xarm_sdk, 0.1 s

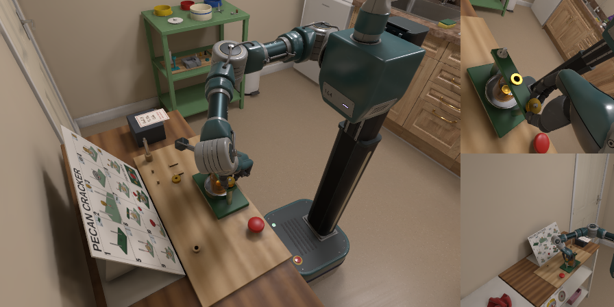R 492 66 132, 1 0 -100, -81 -59 0, 22, tips 17 27 124, 24 64 125, 6 64 124, -10 42 56, -22 41 51. Base. Camera 728 528 746, -32 -64 -70, -90 44 2
arm.set_servo_cartesian([491.7, 65.5, 132.2, -179.8, -0.2, -53.8])
arm.set_gripper_position(198)
arm.move_thumb(17.2, 26.9, 124.5)
arm.move_index(24.3, 64.0, 125.3)
arm.move_middle(6.0, 64.4, 124.2)
arm.move_ring(-10.1, 42.1, 56.1)
arm.move_little(-21.8, 41.5, 50.8)
base.move(0.0, 0.0, 0.0)

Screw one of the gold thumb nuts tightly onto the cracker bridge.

arm.set_servo_cartesian([490.4, 65.2, 132.1, -179.7, 0.3, -80.7])
arm.set_gripper_position(67)
arm.move_thumb(16.0, 38.2, 121.6)
arm.move_index(22.7, 58.3, 123.8)
arm.move_middle(5.9, 61.6, 123.3)
arm.move_ring(-10.1, 42.7, 56.0)
arm.move_little(-21.4, 41.5, 50.7)
base.move(-0.1, 0.0, 0.0)
